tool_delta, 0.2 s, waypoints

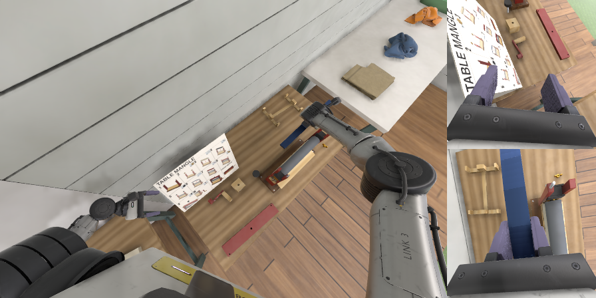R 420 660 408, 43 82 38, 66 0 -75, 29. L -279 692 31, 81 57 14, 17 0 -98, 70. Base. Camera 1002, 0 93 36, 100 0 0

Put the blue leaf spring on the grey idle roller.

R501500499500500500471 L500500500 B500500500
